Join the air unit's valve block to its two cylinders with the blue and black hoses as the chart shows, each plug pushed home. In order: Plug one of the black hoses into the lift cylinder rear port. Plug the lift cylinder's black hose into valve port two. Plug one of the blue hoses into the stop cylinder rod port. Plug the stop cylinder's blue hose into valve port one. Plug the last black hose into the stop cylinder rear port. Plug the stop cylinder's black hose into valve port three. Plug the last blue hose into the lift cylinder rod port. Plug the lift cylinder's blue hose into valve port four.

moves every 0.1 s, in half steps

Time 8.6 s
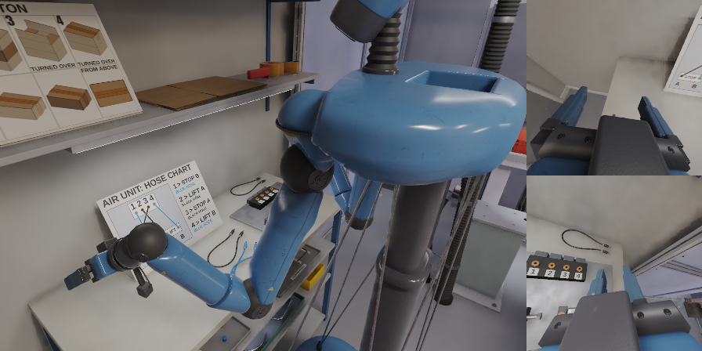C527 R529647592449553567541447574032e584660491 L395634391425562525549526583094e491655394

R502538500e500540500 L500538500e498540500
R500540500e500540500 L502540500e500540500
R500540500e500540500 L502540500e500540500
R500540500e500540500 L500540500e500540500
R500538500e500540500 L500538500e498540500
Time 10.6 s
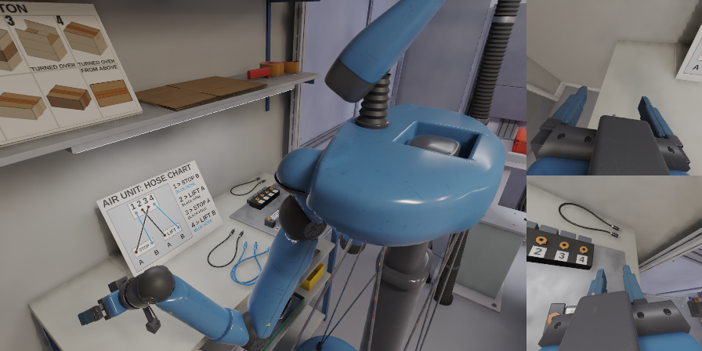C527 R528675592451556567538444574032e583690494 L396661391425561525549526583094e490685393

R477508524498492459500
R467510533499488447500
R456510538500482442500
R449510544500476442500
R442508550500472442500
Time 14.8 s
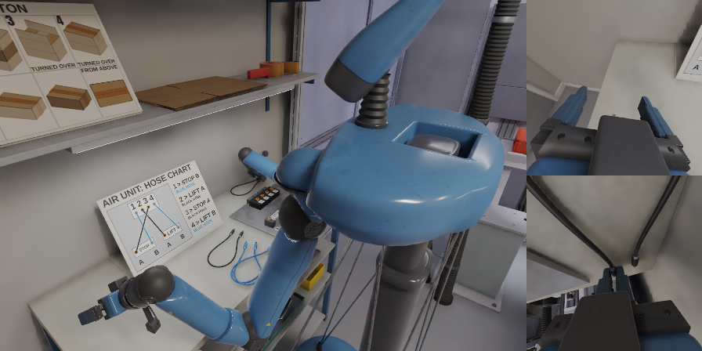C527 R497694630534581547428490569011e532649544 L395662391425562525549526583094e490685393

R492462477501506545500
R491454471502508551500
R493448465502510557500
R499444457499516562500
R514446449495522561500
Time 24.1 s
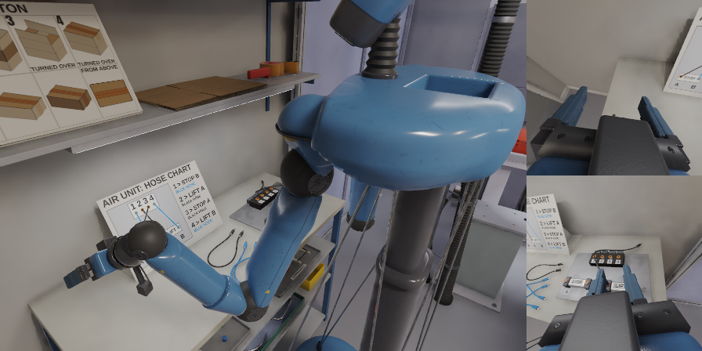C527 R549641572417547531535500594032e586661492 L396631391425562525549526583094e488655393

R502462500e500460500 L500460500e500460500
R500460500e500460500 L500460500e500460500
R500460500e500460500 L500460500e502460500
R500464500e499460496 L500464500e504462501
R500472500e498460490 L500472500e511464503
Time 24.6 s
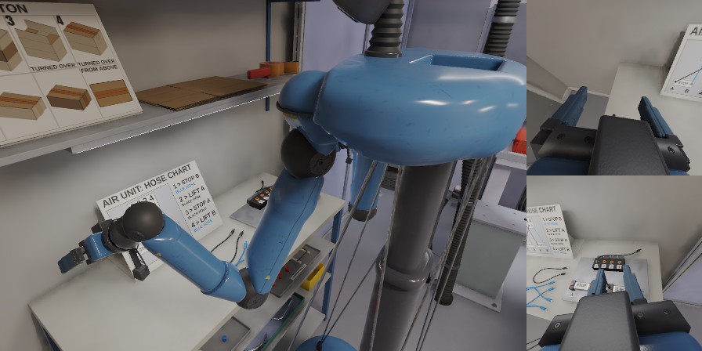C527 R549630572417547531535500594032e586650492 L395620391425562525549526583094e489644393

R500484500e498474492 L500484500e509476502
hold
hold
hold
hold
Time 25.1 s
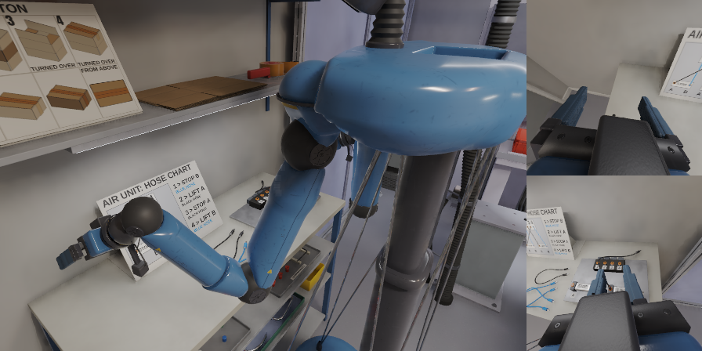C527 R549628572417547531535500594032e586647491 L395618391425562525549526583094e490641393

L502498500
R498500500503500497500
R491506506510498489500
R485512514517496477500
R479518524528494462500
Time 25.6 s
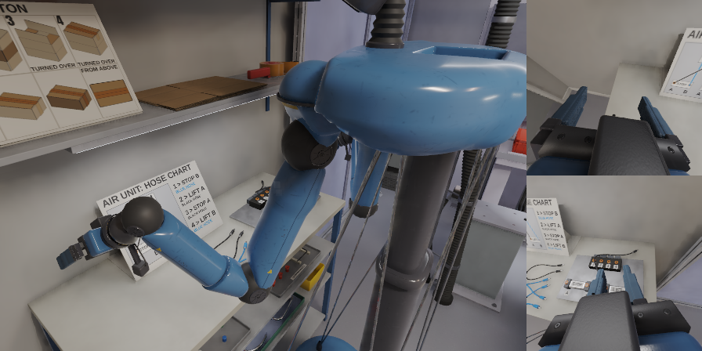C527 R547630574421552533533490594032e586647491 L396618391425561525549526583094e490641393

R474522529536490454500
R467524533539484451500
R464524536539480451500
R458524539537476451500
R452526541535472452500
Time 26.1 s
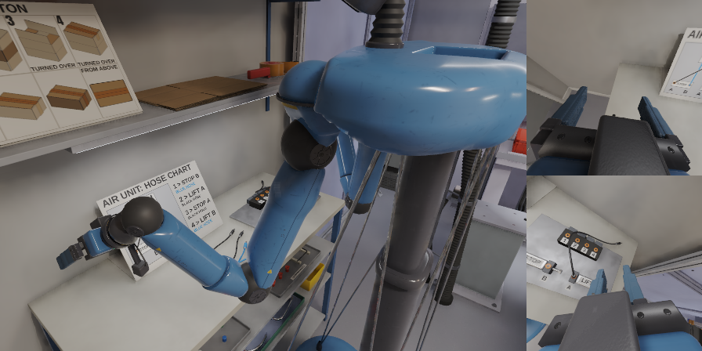C527 R538637584444570544503449586032e583646498 L396618391425562525549526583094e490641393

R448528546536470454500
R446530547534466454500
R442534548532464455500
R440536550530462455500
R440540550528460456500
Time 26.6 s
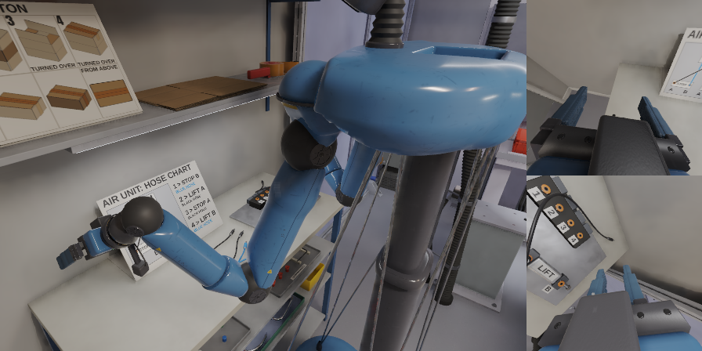C527 R522646597461576551451435559032e576645507 L396618391425562525549526583094e490641393

R438544550526460454500
R440550550523460453500
R444554549523462453500
R448558546523464451500
R451564543522466449500
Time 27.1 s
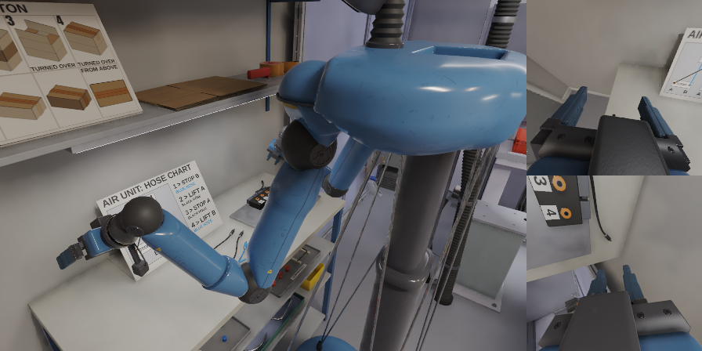C527 R506660611477579557411459520032e565640517 L396618391425562525549526583094e490641393

R456570540519468446500
R464576536516472449500
R470580530513480460500
R480576519508488473500
R492558508503496487500
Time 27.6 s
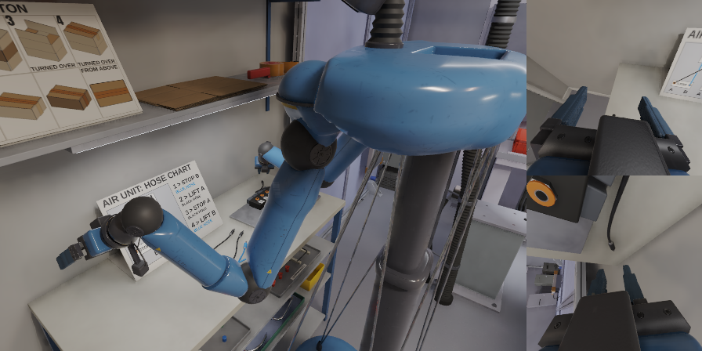C527 R496680620496577564400499494032e553634523 L395618391425562525549526583094e490641393

R499536502
R502516500
hold
hold
hold
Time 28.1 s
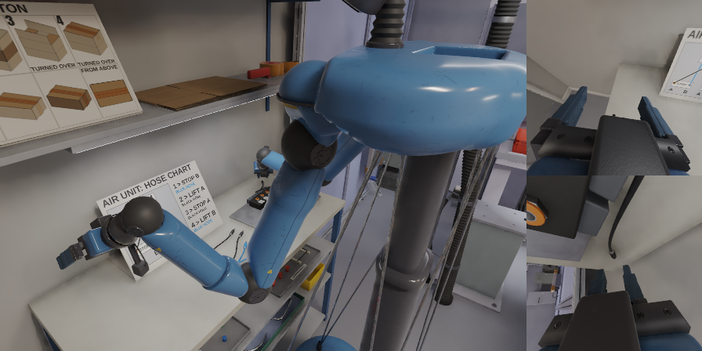C527 R496685620497576564400501495032e552633524 L396618391425562525549526583094e490641393

R500524516494496500493
R500544531487492499500
R498546533487492499500
R498542525490494500500
R501534514
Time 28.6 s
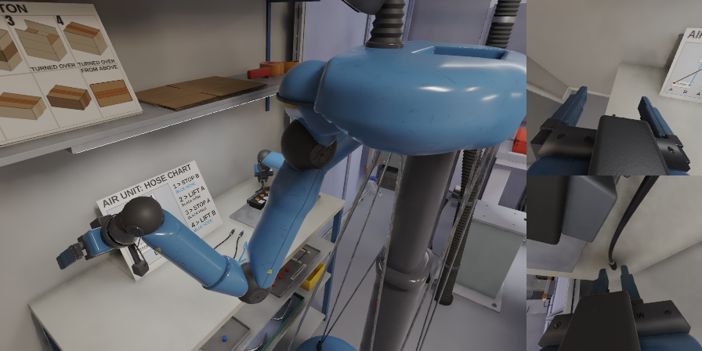C527 R496695626494582557401501489025e549627533 L396618391425562525549526583094e490641393

R500524502
R500510498
R501502498
hold
R500500500500500500475
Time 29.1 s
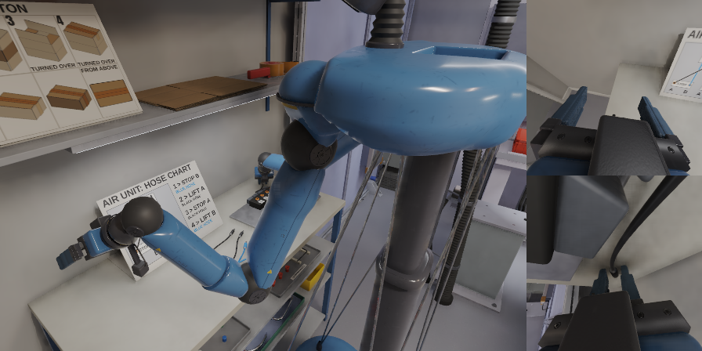C527 R496698627494582557401500489025e548625534 L396618391425562525549526583094e490641393

hold
hold
hold
hold
hold
hold
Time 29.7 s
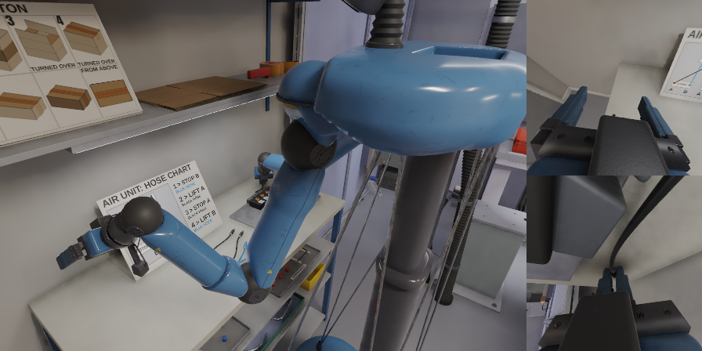C527 R496698627494582557401500489011e548625534 L396618391425562525549526583094e490641393

hold
R500478500
R500456494497502503500
R499438480484510520500
R497430464474516537500
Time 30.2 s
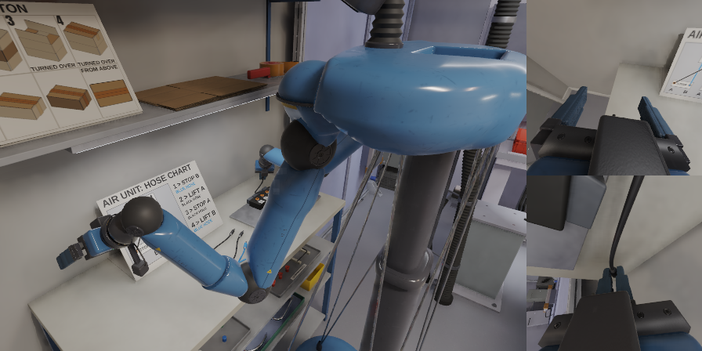C527 R496687624488585551401489494011e551629531 L395618391425562525549526583094e490641393

R498434449468524545500
R499448440464530546500
R500460434463532542500
R500468428461536541500
R502474425457538535500
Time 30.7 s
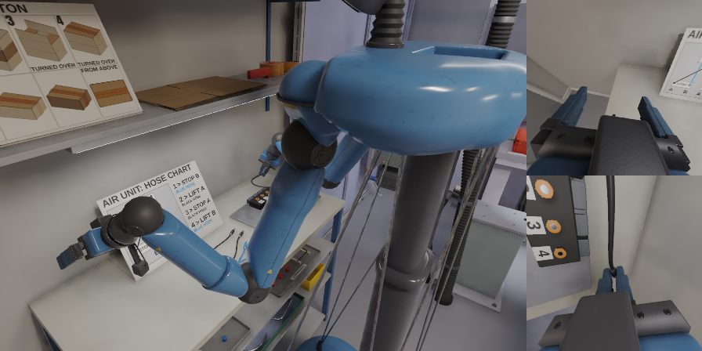C527 R495675606464588530417455533011e561636524 L396618391425562525549526583094e490641393

R504480425454536532500
R504486425450532529500
R503490429445530526500
R500494436442524523500
R499498440439520521500
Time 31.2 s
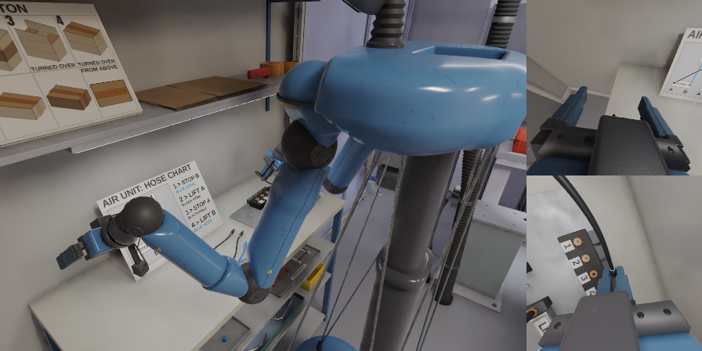C527 R496672586446584499442464573011e567639520 L396618391425562525549526583094e490641393

R501502446437516520500
R500504451436512518500
R500508459442508515500
R500516467452504512500
R501526479471502507500
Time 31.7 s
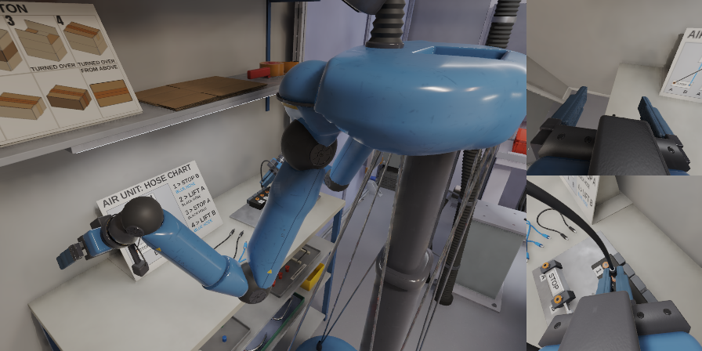C527 R496675575434566464452499588011e569639523 L396618391425562525549526583094e490641393

R500528490
R499518496
R500506498
hold
hold
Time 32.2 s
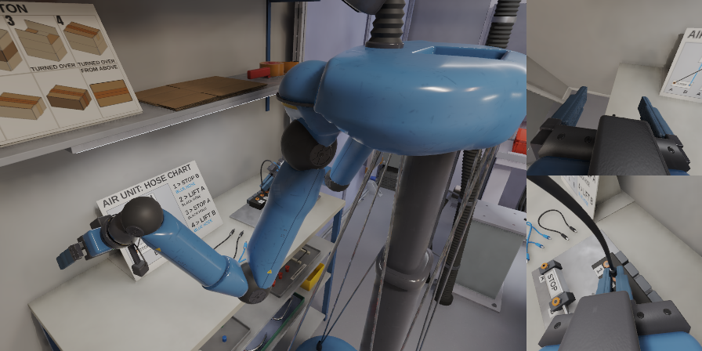C527 R496678574434565464452500588011e569639523 L396618391425562525549526583094e490641393

hold
hold
hold
R502504500
R502510500
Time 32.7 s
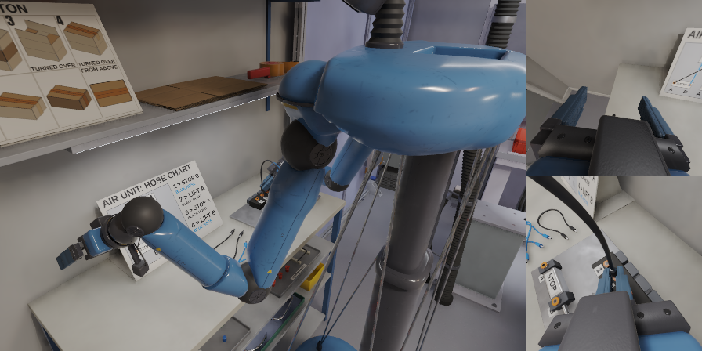C527 R496679574434565463452500588011e569639523 L396618391425562525549526583094e490641393

R500512500
R500510500
R500510500
R500510500
R500510500
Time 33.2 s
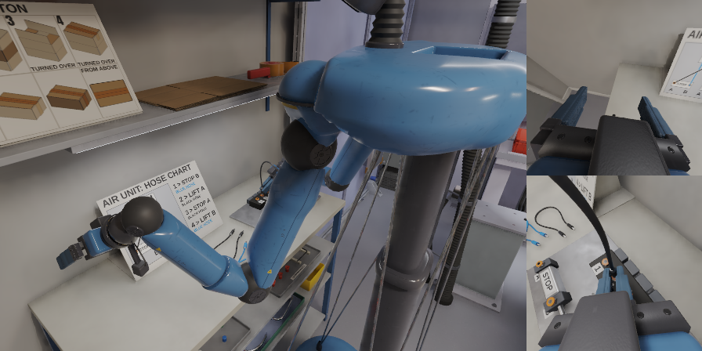C527 R496682574433565463452500588011e569639523 L396618391425562525549526583094e490641393

R502512500
R502514500
R502514500
R502516500
R502520500
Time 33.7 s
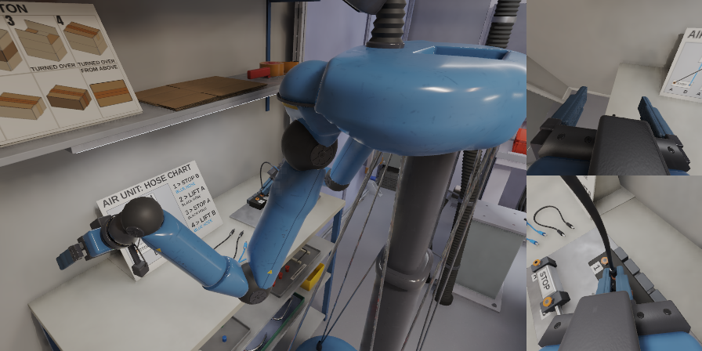C527 R496684574433564463452499588011e569638524 L396618391425561525549525583094e490641393

R502524500
R500522500
R500516500
R502510500
R502506500
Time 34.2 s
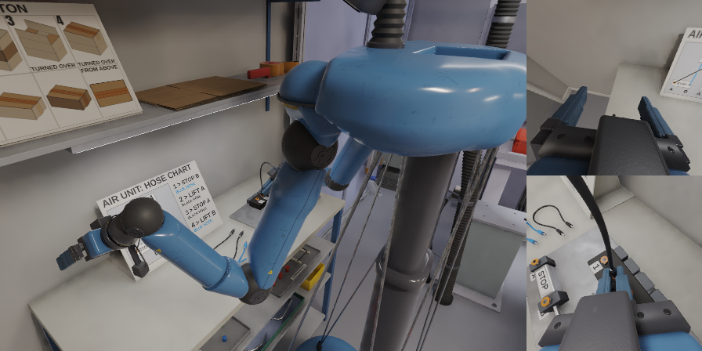C527 R496684574432564463452499588011e569638524 L396618391425562525549525583094e490641393

R502502500
R502498500
R500494500
hold
hold
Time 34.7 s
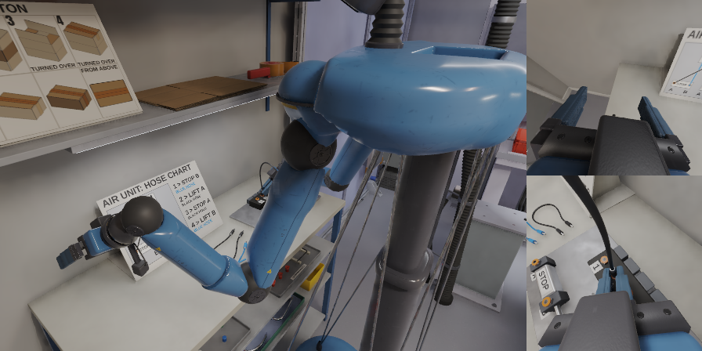C527 R496684574434566464452500588011e569639523 L395618391425562525549526583094e490641393

R502494500
hold
R502496500
R502498500
R502498500500500502515
R502498500500500502513
hold
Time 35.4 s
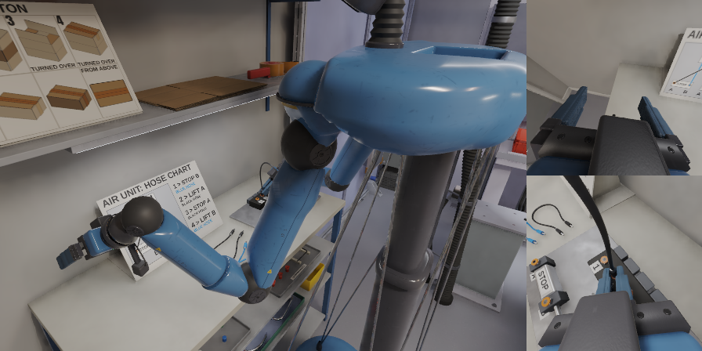C527 R496684574433565464452500588011e569639523 L396618391425562525549526583094e490641393

hold
hold
hold
R504500501
R510496506
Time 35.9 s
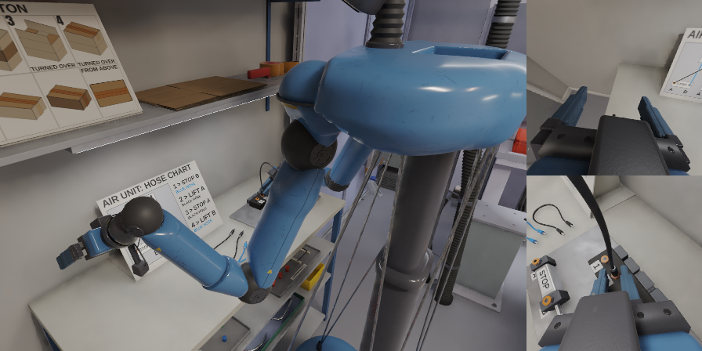C527 R496684574433565464452500588024e569639523 L396618391425562525549526583094e490641393

R520488514
R533480525500500498500
R544476536501500496508
R548472550506500490500
R546470561508500484500
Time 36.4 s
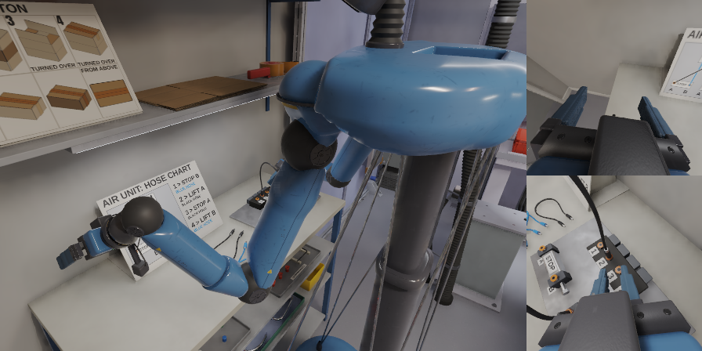C527 R507678584437569466452500588024e571637528 L396618391425562525549526583094e490641393

R538470569510500481500
R528474563509500485500
R518482549504500491500
R510488531
R503494514
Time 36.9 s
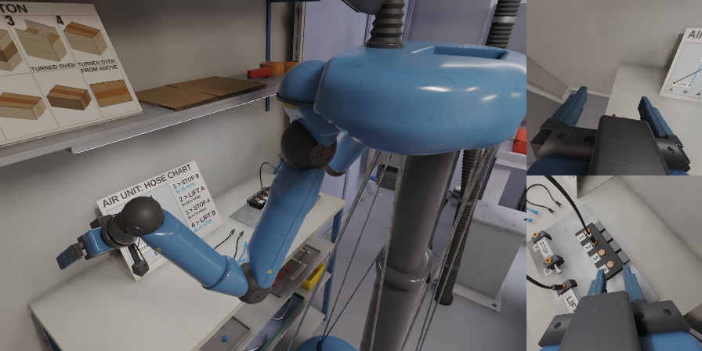C527 R513672597444576469452501588032e570630539 L396618391425562525549526583094e490641393

R500500502502500500500
hold
hold
hold
hold
B500497500
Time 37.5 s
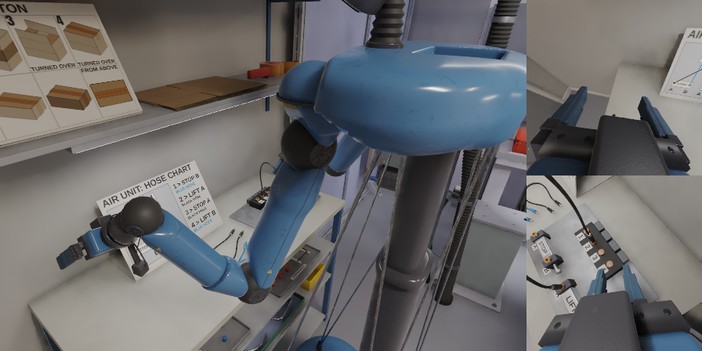C527 R513673597444577469452500588032e570630539 L396618391425562525549526583094e490641393

B499491500
B497484500
B496477500
B495470500
B494464500
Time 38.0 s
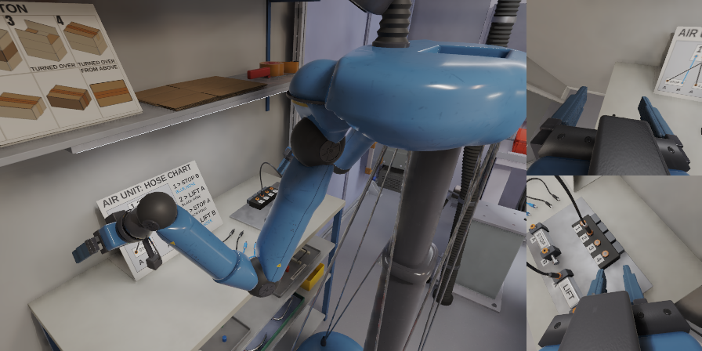C527 R520672604444577470452500588032e577630546 L403618397425562525549525583094e497641400

B493459500
B493455500
B492451500
B491448500
B491446500
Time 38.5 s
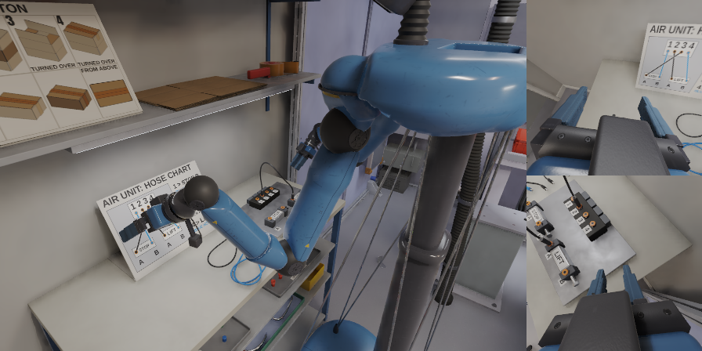C527 R539673622444577469452500588032e596630564 L422618415425562525549525583094e516641418

B491445499
B491445499
B491446500
B491448500
B492450500
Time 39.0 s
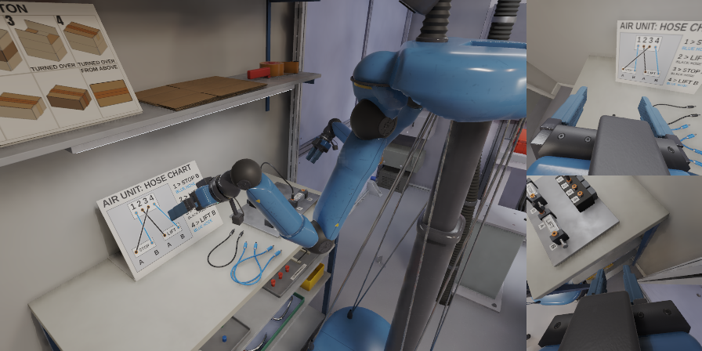C527 R562673643444577469452500588032e618630584 L444618437425562525549526583094e538641439

B493453500
B493458500
B493463500
B495468500
B496474500
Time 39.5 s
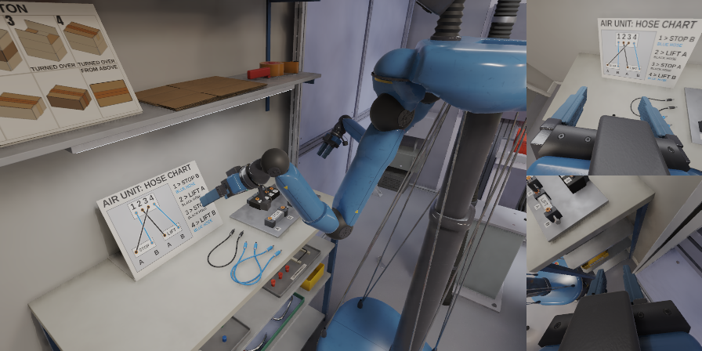C527 R578673658444577469452500588032e635630600 L461618452425561525549526583094e555641454

B497482500
B498488500
hold
hold
hold
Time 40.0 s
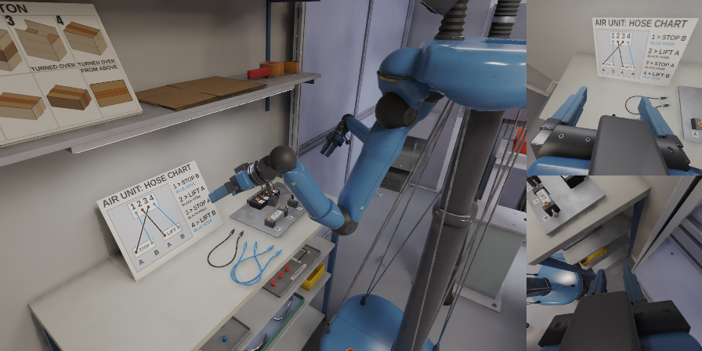C527 R582673662444577469452500588032e639630604 L465618456425561525549526583094e559641458

hold
hold
hold
hold
hold
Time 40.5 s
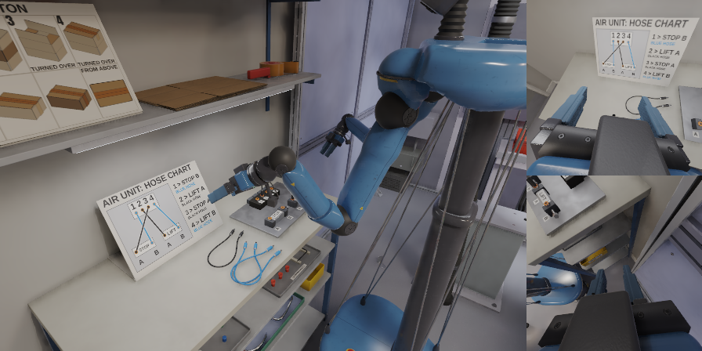C527 R582673662444577469452500588032e639630604 L465618456425562525549526583094e559641458

hold
L502508501506494492484
L508516508515488484469
L514524515525478475500
L517528518533468467460
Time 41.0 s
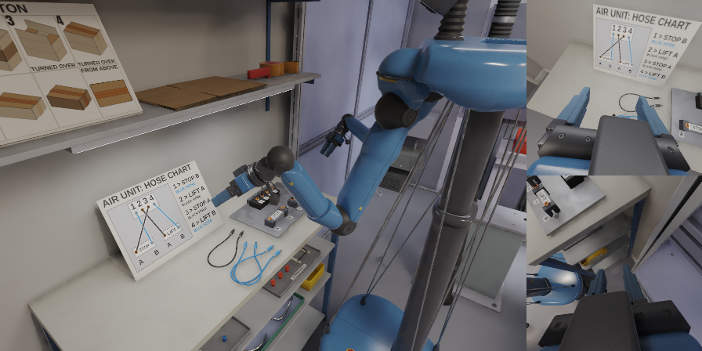C527 R582673662444577470452500588032e639630604 L467621458430567525543511590077e559641459

L517530520536462464470
L518532522537460466469
L520534524537458468500
L521536528537456468500
L521536528538456470500
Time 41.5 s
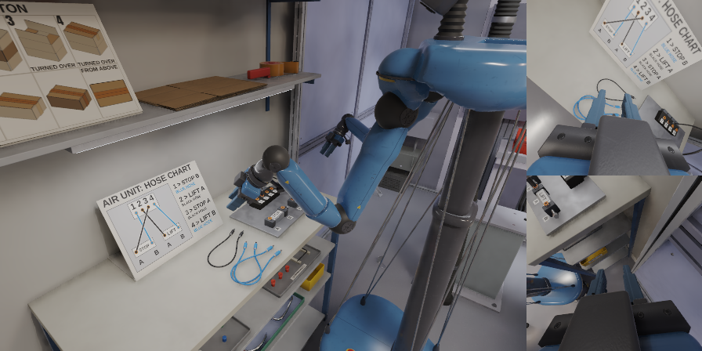C527 R582673662444577470452500588032e639630604 L472631464444578527502469595032e559642461

L521536528538456470500
L521538528538456470500
L520542530540458469500
L520544530539460467500
L519546528538460464500
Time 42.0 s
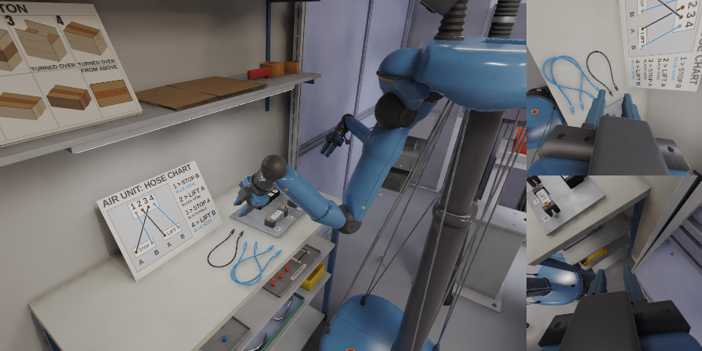C527 R582673662444577470452500588032e639630604 L477642472455582535454445570032e565644464

L519548528538462462500
L521552528538464462500
L521554526537466458500
L519554526536468456500
L518558524534472454500
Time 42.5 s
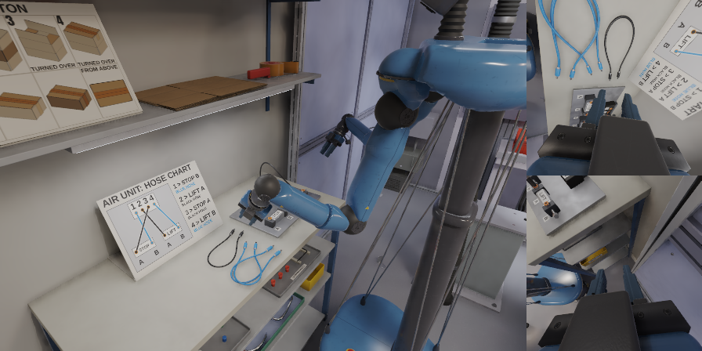C527 R582673662444577470452500588032e639630604 L483656480473581552416454528032e568644464

L518562522533476451500
L517564520532478449500
L517568518531480449500
L515572517523486459500
L511572512516492471500
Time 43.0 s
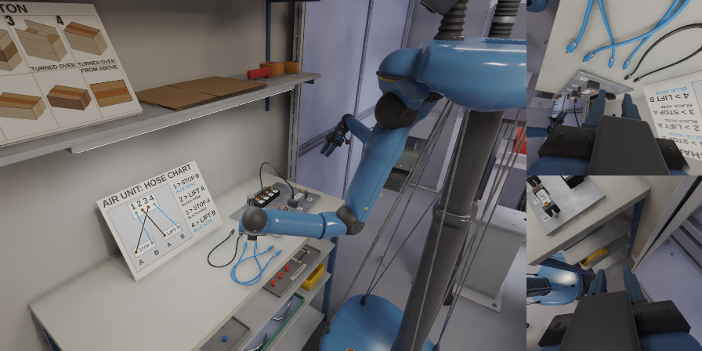C527 R582673662444577470452500588032e639630604 L488675486497570571400494502032e566644463

L508558506507496486500
L504540501
L502520500500500500500
hold
hold
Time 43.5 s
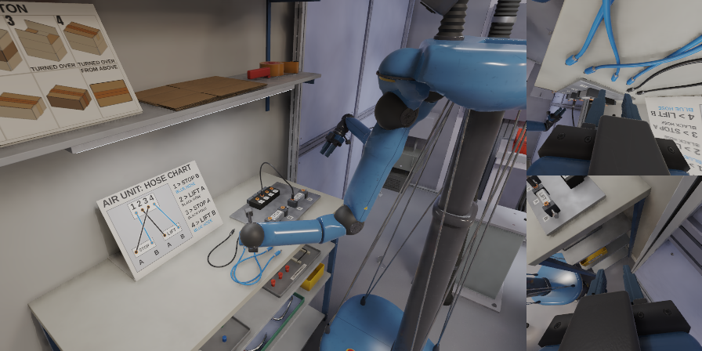C527 R582673662444577470452500588032e639630604 L489685487500568574400500500032e566644463

hold
hold
L501522522500506500494
L504542542500512500500
L505546544500514500500
L502540534500510500504
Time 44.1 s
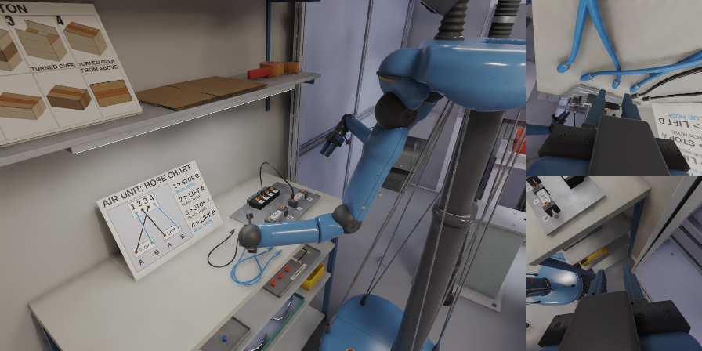C527 R582673662444577470452500588032e639630604 L489692494506568573400501508032e564643464

L502532518
L501524504499502502500
L502514500
L502504500500500500500
hold
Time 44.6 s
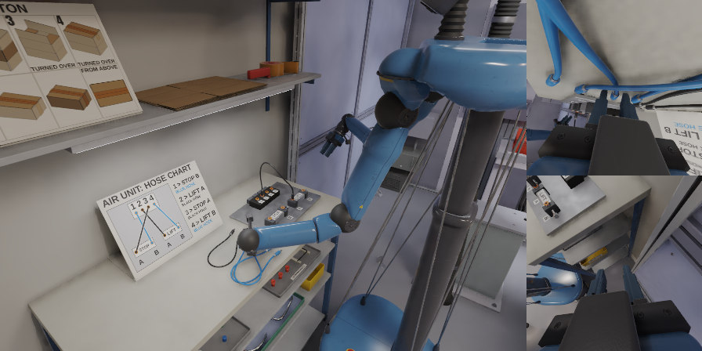C527 R582673662444577470452500588032e639630604 L489697496507568573400500510026e563643464

L502502500500500498475
hold
L502502500500500500500
hold
hold
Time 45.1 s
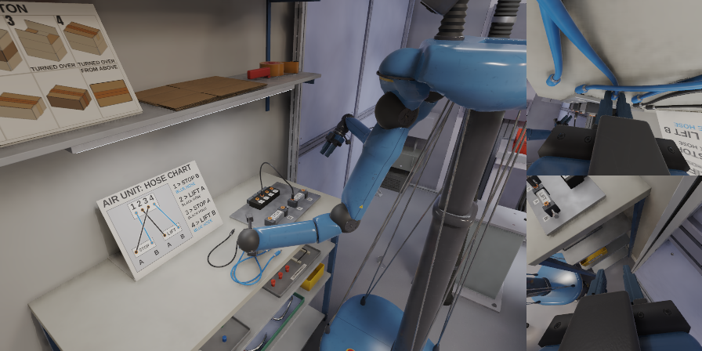C527 R582673662444577470452500588032e639630604 L490697496507568573400500510012e563643464

L500502500
hold
hold
L498490517
L495476536
L486452553
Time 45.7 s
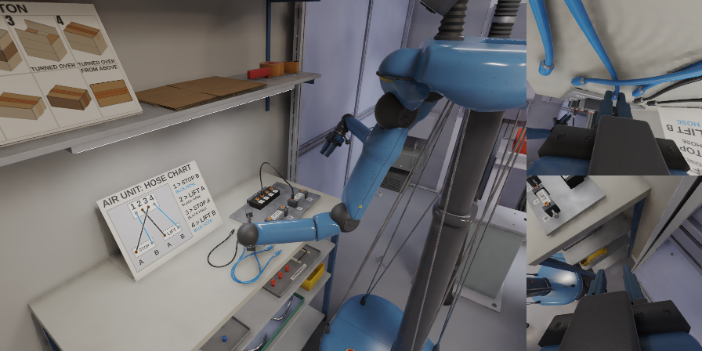C527 R582673662444577470452500588032e639630604 L489694501508568573400500510011e563643466

L478430559
L470414553
L467406539
L463402526
L465400517
